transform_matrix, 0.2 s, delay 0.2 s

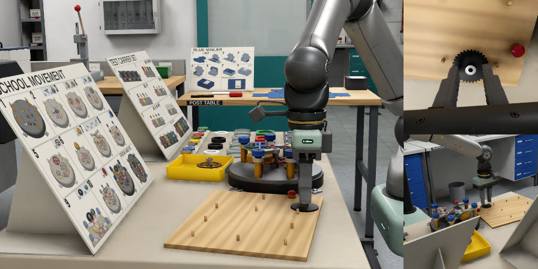R 343 403 37, 0 0 -100, -1 -100 0, 28. Base. Camera 410 1383 337, 12 -97 -19, -99 -12 -2
matrix: 1.000 -0.006 0.003 0.343 -0.006 -1.000 0.002 0.403 0.003 -0.002 -1.000 0.037; gripper: 0.028
base: 0.000 0.000 0.000

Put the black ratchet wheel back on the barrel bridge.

matrix: 1.000 -0.006 0.002 0.343 -0.006 -1.000 0.001 0.403 0.002 -0.001 -1.000 0.027
